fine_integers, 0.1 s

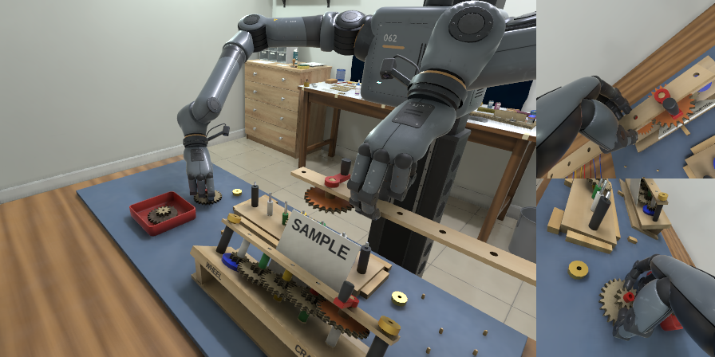R 562 -294 818, 0 0 -100, 51 86 0, 16, tips 17 23 108, 26 67 109, 6 44 75, -13 40 67. L 602 199 1047, 0 -1 -100, -100 0 0, 24, tips 17 -27 123, 25 -68 124, 6 -68 124, -14 -43 56. Camera 958 362 1260, -62 -64 -45, -73 68 3
56229,-29436,81799,-8227,-30294,-63,1567,1709,2349,10789,2583,6742,10910,560,4390,7488,-1310,4029,6690,60187,19911,104666,22167,-22232,100,2426,1690,-2737,12326,2546,-6824,12424,560,-6801,12403,-1358,-4301,5623

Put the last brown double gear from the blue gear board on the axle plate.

56241,-29433,81666,-8216,-30300,-60,1929,1762,2003,10734,2584,6654,10800,560,4396,7423,-1317,4028,6701,60225,19896,104669,22171,-22226,95,949,1935,-5134,11529,2544,-5699,12113,460,-5692,11960,-1350,-4310,5625
